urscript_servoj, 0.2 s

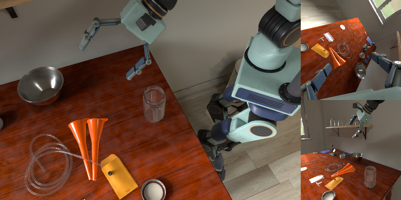R joints -48 2 -8 115 20 16 88, 455 396 451, 50 55 -67, 70 20 69, 138. Torso joints 384. Camera 164 750 928, 23 -51 -83, -92 -40 -1
servoj([-0.8452, 0.0340, -0.1417, 2.0068, 0.3545, 0.2853, 1.5360])
rq_move(0)
set_torso([0.384])

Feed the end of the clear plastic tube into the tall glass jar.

servoj([-0.8156, 0.1300, -0.1068, 1.8942, 0.2967, 0.3108, 1.2197])
